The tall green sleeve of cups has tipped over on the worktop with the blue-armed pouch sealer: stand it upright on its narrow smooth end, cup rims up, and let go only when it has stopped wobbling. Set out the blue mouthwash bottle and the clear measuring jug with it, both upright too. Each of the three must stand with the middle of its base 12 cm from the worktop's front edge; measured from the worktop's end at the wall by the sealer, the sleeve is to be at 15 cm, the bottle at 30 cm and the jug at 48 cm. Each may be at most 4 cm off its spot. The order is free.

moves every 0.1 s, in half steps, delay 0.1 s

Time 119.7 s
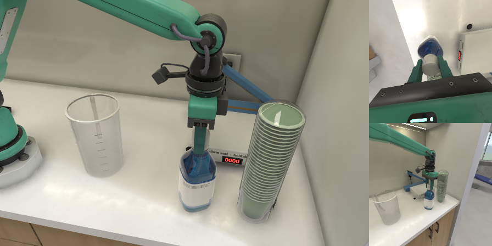C537 R511590349500600500511500599037

R500508500
hold
hold
R500502500500500500531
hold
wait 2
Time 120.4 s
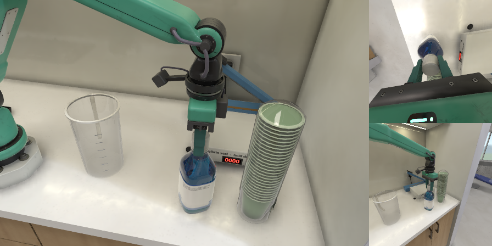C537 R511591349500600500511500599053

hold
hold
R500498500
R500476500
R498450501
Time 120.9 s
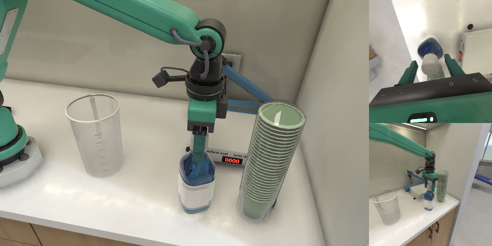C537 R511591349500600500511500599068

R485424504
R465414508
R432432516500502500500
R402460523500504500500
R381488530500506500500
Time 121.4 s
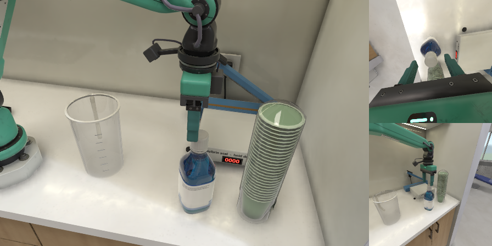C537 R503577351500600500512500599068

R374500531500506500500
R371504530
R371506530501504502500
R371506530501504502500
R372506532501506502500
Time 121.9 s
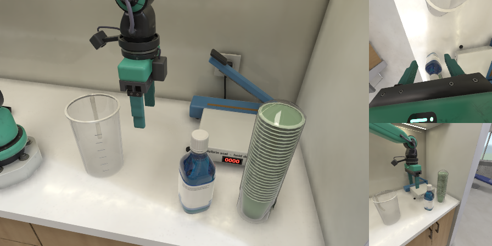C537 R477577357500600500516500599068

R372504532
R375504529500504500500
R389504526
R409504522
R435504516500502503500
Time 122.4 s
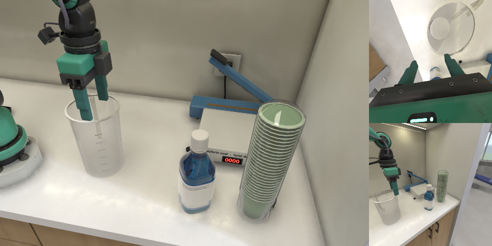C537 R451578364501600500519500598068

R461502509
hold
R493500501
hold
R500500500500500500500
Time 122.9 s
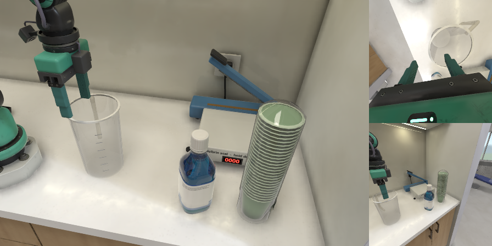C537 R444578366500600500519500598068

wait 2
R500524500500500500477
R500550500
R498574501
R498580501
R498574501
